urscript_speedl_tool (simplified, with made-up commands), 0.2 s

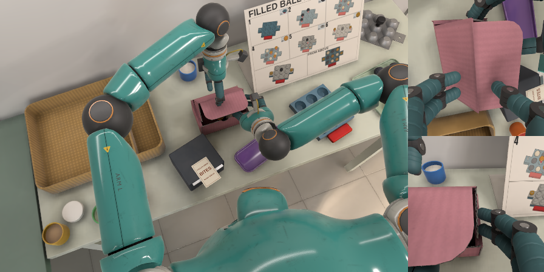R 88 787 446, -20 56 80, 95 -8 29, 1, tips 0 -9 146, 12 9 147, -12 9 147. L 4 725 441, 2 99 -16, 21 -16 -96, 39, tips 0 29 146, 12 -28 146, -12 -28 146. Base. Camera 885, -4 92 40, 100 4 0

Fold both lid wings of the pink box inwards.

right: speedl(in_tool([-0.046, 0.017, -0.078, 0.04, -0.32, 0.01]), a=5)
right: rq_move(240)
right: set_thumb([0.000, -0.009, 0.001])
right: set_index([0.000, 0.009, 0.001])
right: set_middle([0.000, 0.008, 0.001])
left: speedl(in_tool([0.001, 0.003, 0.007, 0.02, 0.01, 0.00]), a=5)
left: rq_move(177)
left: set_thumb([0.000, 0.000, 0.000])
left: set_index([0.000, 0.000, 0.000])
left: set_middle([0.000, 0.000, 0.000])
set_base([0.000, 0.000, 0.00])
